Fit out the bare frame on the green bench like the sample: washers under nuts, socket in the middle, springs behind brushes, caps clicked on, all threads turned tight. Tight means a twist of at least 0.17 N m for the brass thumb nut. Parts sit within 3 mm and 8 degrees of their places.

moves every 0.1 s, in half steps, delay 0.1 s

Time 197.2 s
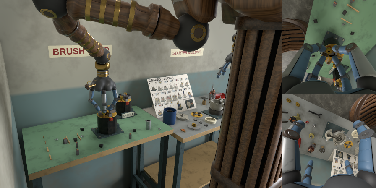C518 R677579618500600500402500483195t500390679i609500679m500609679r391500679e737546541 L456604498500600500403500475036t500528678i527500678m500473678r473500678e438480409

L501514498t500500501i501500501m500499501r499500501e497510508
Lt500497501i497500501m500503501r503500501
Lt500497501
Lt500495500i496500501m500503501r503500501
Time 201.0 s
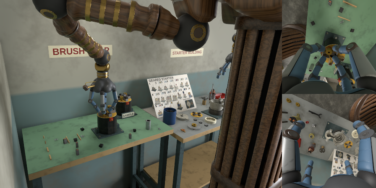C518 R677579618500600500402500483195t500390679i609500679m500609679r391500679e737546541 L455603498500600501401500484042t500531679i530499678m499470679r470501679e438479409

L501464498500442500500
L499472497500456500500e504484501
L499482497498472499500e502488504
L501490498501484498500e502494504
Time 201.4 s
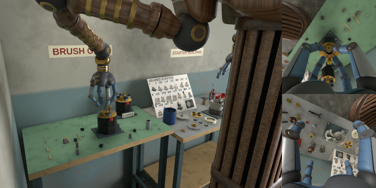C518 R677579618500600500402500483195t500390679i609500679m500609679r391500679e737546541 L456595498499600501416500445044t500532679i532499678m499468679r468500679e439475407

L501494498501492498500e501500503
L499496497500496500500
hold
hold
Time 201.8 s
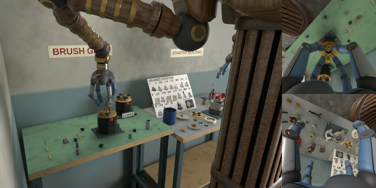C518 R677579618500600500402500483195t500390679i609500679m500609679r391500679e737546541 L455594498500600500421500438044t500532679i532499678m499468679r468500679e439473407

Lt500501500i501501501m501499500r499500500
Lt500512504i516501505m501488503r484500505
Lt500532507i551500507m500464507r449500507
Lt500556505i580500497m500440504r419500497
Lt500563497i594500476m500437497r412500481
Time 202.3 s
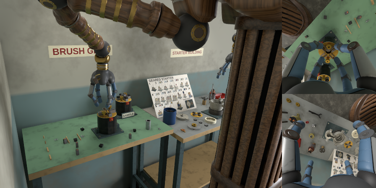C518 R677579618500600500402500483195t500390679i609500679m500609679r391500679e737546541 L455594498500600500421500438069t500544683i549500684m500456682r452500684e439473407

Lt500546493m500453493
Lt500523494
Lt500509497i515500489m500490497r484500489
Lt500503499r488500490
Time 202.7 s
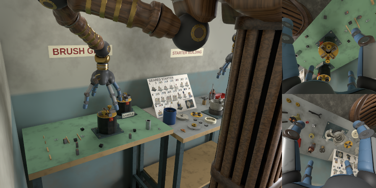C518 R677579618500600500402500483195t500390679i609500679m500609679r391500679e737546541 L455594498500600500421500438195t500607680i639500663m500393680r366500667e439473407

Lt500499500m500500499
L513496502t500484500m500506500
L532492507500502500500t500486500m500512500
L544492513500504500500t500490499m500512500
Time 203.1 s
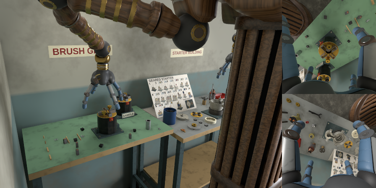C518 R677579618500600500402500483195t500390679i609500679m500609679r391500679e737546541 L457593498500600500421500438194t500605680i646500658m500392679r355500658e439473407

L554494517500506500500t500495499m500511499e495496535
L558500518500508500500t500496500m500510500e495498543
L559504516500510500500t500495500m500511500e493508542
L559506516500510500500t500495500m500512500e494510544
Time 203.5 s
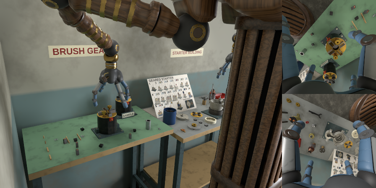C518 R677579618500600500402500483195t500390679i609500679m500609679r391500679e737546541 L468593502500600500419500442166t500593679i646500658m500408679r354500657e439472414

L558506518501512498500t500493500m500511500e494510544
L558510518501512498500t500492500m500511500e495514550
L558512518500510500500t500492500m500512500
L556512517500510500500t500493500m500512500
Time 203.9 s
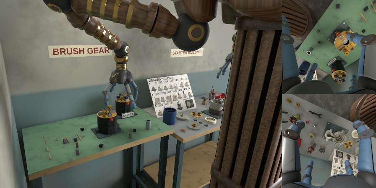C518 R677579618500600500402500483195t500390679i609500679m500609679r391500679e737546541 L480594506500600501414500449145t500585679i646500658m500421679r354500657e438475424

L556514517500510500500t500493500m500512500
L555516516501510498500t500492500m500512500
L555518516501510498500t500492500m500512500e502522557
L555520516500512500500t500491500m500512500
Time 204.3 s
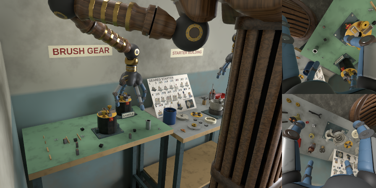C518 R677579618500600500402500483195t500390679i609500679m500609679r391500679e737546541 L493598510500600500411500455121t500576679i646500658m500435679r354500657e437480436

L555522516500512500500t500489500m500512500
L552524516500510500500t500488500m500512499
L550526515501510498500t500488500m500512495
L549532514501510498500t500488500m500512491e511534558
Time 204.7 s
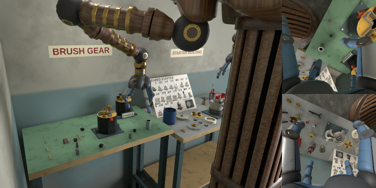C518 R677579618500600500402500483195t500390679i609500679m500609679r391500679e737546541 L505603514500600500407500463095t500563679i646500658m500449679r354500657e438485450

L547536513500510500500t500488500m500511489
L541540511500510500500t500488497m500512488
L535546509503508499500t500488492m500504494
L523548506t500489489m500504496
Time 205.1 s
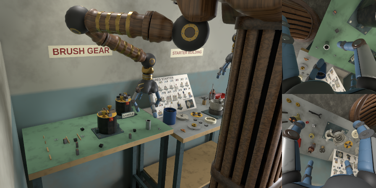C518 R677579618500600500402500483195t500390679i609500679m500609679r391500679e737546541 L515611518500600500405500470064t500548678i646500658m500464667r354500657e441493462

L512544501500502500500t500489487m500503498
L502532497t500490494m500504497r500500501
L499518497t500502502m500501499
Lt500502500m500501500
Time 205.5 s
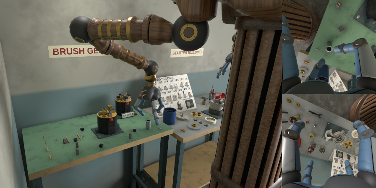C518 R677579618500600500402500483195t500390679i609500679m500609679r391500679e737546541 L518620519500600500404500472045t500533665i646500658m500469663r354500657e442502466

L501502498t500500497m500500501r501500500
Lt500495495
Li499500501m500506497r501500500
Lt500501500i500500499m500499500r497500497
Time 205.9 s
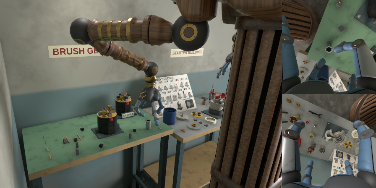C518 R677579618500600500402500483195t500390679i609500679m500609679r391500679e737546541 L518621519500600500404500472044t500533664i646500658m500469663r357500660e442503467

L498508496t500501500i499500500m500502499e501502503
L499520494t500497497i498500502m500506497r498500498e501512503
L499534494t500492495i495500504m500511494r503500502e504522508
L499544497t500501500i498500502m500497501r502500501
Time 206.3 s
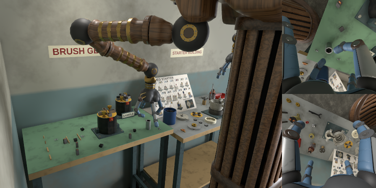C518 R677579618500600500402500483195t500390679i609500679m500609679r391500679e737546541 L518624519500600500404500472040t500532663i641500662m500472661r359500662e442504467

L499542497t500501503i505500495m500493504r495500496
L499530497t500502503i507500494m500495505r489500491
L499514497t500496501m500502502
L499504497t500494500
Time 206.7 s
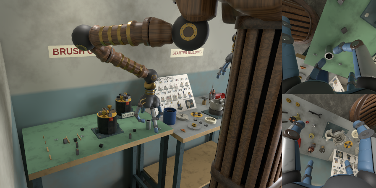C518 R677579618500600500402500483195t500390679i609500679m500609679r391500679e737546540 L518632519500600500404500472040t500530663i643500660m500471662r360500663e443510468

Lm500505500
Lt500495500m500505500r499500499
Lt500495500m500505500
Lt500495500m500500499
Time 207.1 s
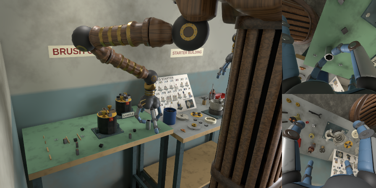C518 R677579618500600500402500483195t500390679i609500679m500609679r391500679e737546540 L518633519500600500404500472029t500524663i646500657m500476663r354500658e443511468

Lt500499498m500503497
Lt500497497i496500503m500508495r502500502
Lt500496495i492500507m500512492r506500505
Lt500495496i492500507m500511494r510500508
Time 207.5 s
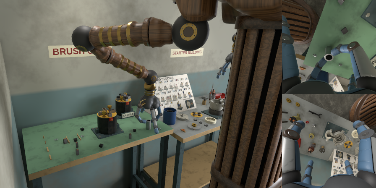C518 R677579618500600500402500483195t500390679i609500679m500609679r391500679e737546540 L518633519500600500404500472027t500523663i645500658m500477663r356500659e443511468

Lt500494496i492500506r510500508
Li492500506r507500505
Li492500506r503500502
Li492500505r502500501
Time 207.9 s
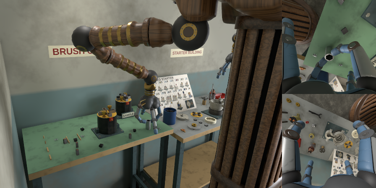C518 R677579618500600500402500483195t500390679i609500679m500609679r391500679e737546540 L518633519500600500404500472025t500523662i635500667m500478662r368500669e443511468

Lr503500502
L499492497i497500502r504500502
L499482497i495500503r505500503
L497464498
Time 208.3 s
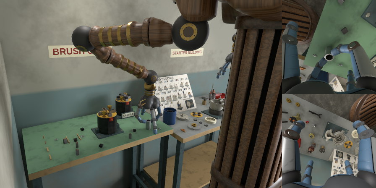C518 R677579618500600500402500483195t500390679i609500679m500609679r391500679e737546540 L518632519500600500404500472025t500523662i627500672m500478662r372500671e443510468

L495444497500504500500i497500502r504500502
Re499500504 L483422493500510500500i498500501e491430482
L465406491500516500500e489408466
L444404486500520500500i500500499r503500501e486398442
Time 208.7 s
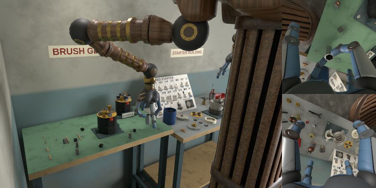C518 R677579618500600500402500483195t500390679i609500679m500609679r391500679e737546540 L516621518500600500403500476025t500523662i624500674m500478662r377500674e442501465

L426412484500522500500i499500500r503500501e489402427
L411426481500524500500i498500501r504500502e493414418
L404440478498524499500i495500502r504500502e495428412
L397452478498522499500e498444411
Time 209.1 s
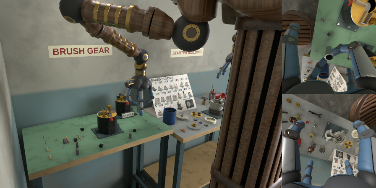C518 R677579618500600500402500483195t500390679i609500679m500609679r391500679e737546541 L501602515499600501400499492025t500523662i622500674m500478662r381500675e439480449

L392462477500522500500e502458416
L389472478500522500500i497500501r502500500e501474421
L388482477500522500500e503482432
L392496477500518500500e501496442
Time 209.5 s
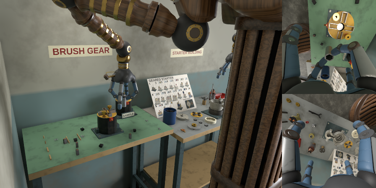C518 R677579618500600500402500483195t500390679i609500679m500609679r391500679e737546541 L478594511500600500400500509025t500523662i617500676m500478662r384500677e439470430

L404506478501514503500e499508458
L435518485e496518478
L471528492e494522498
L497526498500500500500e494520508
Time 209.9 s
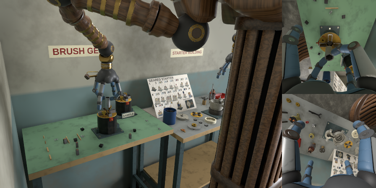C518 R677579618500600500402500483195t500390679i609500679m500609679r391500679e737546541 L458595507500600500402500520025t500523662i616500677m500478662r385500677e439471420

L503514499
L501504498
hold
hold
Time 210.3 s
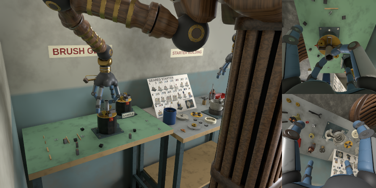C518 R677579618500600500402500483195t500390679i609500679m500609679r391500679e737546541 L457599507500600500402500520025t500523662i616500677m500478662r385500677e438474420

hold
L501500498
hold
hold
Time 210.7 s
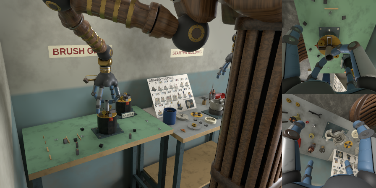C518 R677579618500600500402500483195t500390679i609500679m500609679r391500679e737546541 L457599507500600500402500520025t500523662i616500677m500478662r385500677e438474420

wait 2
L499500497
L499512497
L501526498502500501500
L501534498501500503500
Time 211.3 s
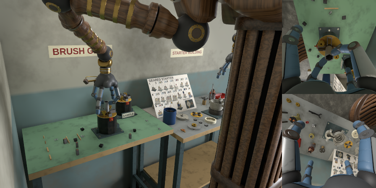C518 R677579618500600500402500483195t500390679i609500679m500609679r391500679e737546541 L457601507500600500402500520025t500523662i616500677m500478662r385500677e438475421

L499536497
L501528498e495518514
L501518498e498508513
Le498506506
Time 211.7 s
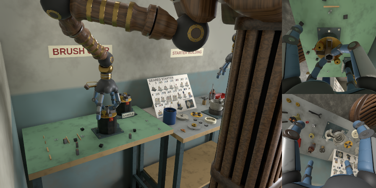C518 R677579618500600500402500483195t500390679i609500679m500609679r391500679e737546541 L457608508499600500402499520025t500523662i616500677m500478662r385500677e436480423

hold
hold
hold
L499500497t500495497m500507497
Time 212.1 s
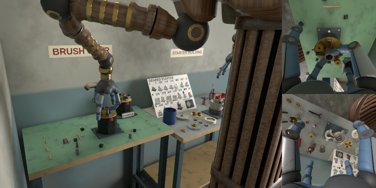C518 R677579618500600500402500483195t500390679i609500679m500609679r391500679e737546541 L457609507499600500402499520025t500523662i616500677m500478662r385500677e436480423

Lt500498499m500502499
Lt500501500m500499500
L501498498t500502500
L501498498t500502500m500499499
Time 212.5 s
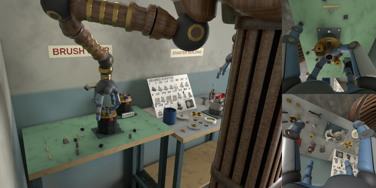C518 R677579618500600500402500483195t500390679i609500679m500609679r391500679e737546541 L457609507499600500402499520028t500524663i616500677m500477663r385500677e436480423

Lt500502499m500498499
Lt500503499i502500499m500496499r498500499
hold
Lt500501500i511500494m500497500r489500495
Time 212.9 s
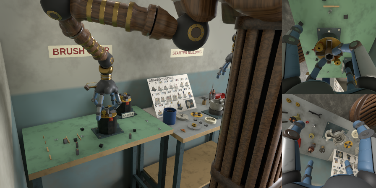C518 R677579618500600500402500483195t500390679i609500679m500609679r391500679e737546541 L457609508499600500402499520033t500527662i616500677m500474662r384500676e436480423

Li517500491r484500491
Li517500490m500499501r479500488
Li515500490r481500487
Li513500490r486500490
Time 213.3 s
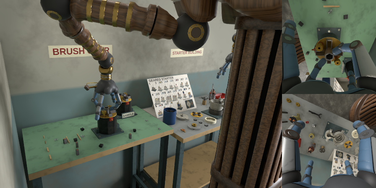C518 R677579618500600500402500483195t500390679i609500679m500609679r391500679e737546541 L457609508499600500402499520036t500527662i633500668m500472663r366500667e436480423

Lr492500493
Li507500495
L499496497t500498501i504500497m500503500r497500498
L502480497t500496501m500505500
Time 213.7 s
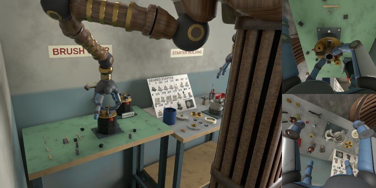C518 R677579618500600500402500483195t500390679i609500679m500609679r391500679e737546541 L457609508499600500402499520036t500527662i645500658m500472663r355500658e436480423

L510464492502498501500t500496501m500505500
L540464477499486504500t500498499m500503499r501500501e509464501
L576476460497474508500t500494496i499500501m500509495r505500504e506476509
L593498452497464512500t500498499i502500498m500502499r501500500e493528503
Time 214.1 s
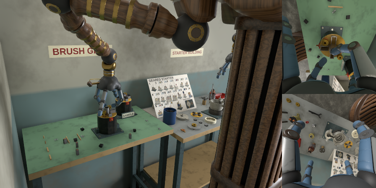C518 R677579618500600500402500483195t500390679i609500679m500609679r391500679e737546541 L463603504497600500401497512027t500523663i644500660m500477663r354500658e437475422

L597518450498458513500t500496498i500500499m500505497r504500503e489556517
L592540451498456513500t500502502i503500497m500497502r497500498e487568537
L586552455499456516500i505500496
L571568464498464513500t500502502i505500496m500497503
